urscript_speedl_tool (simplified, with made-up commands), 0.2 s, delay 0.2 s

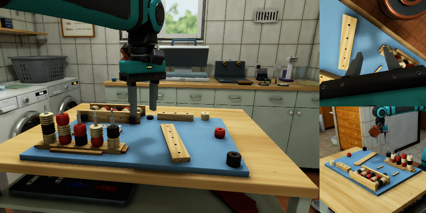R -42 143 509, -1 100 0, -78 -1 -62, 50. Camera 1180, 0 26 96, 100 0 0

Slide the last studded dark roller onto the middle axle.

speedl(in_tool([0.179, -0.152, 0.030, 0.00, 0.00, 0.00]), a=5)
rq_move(138)
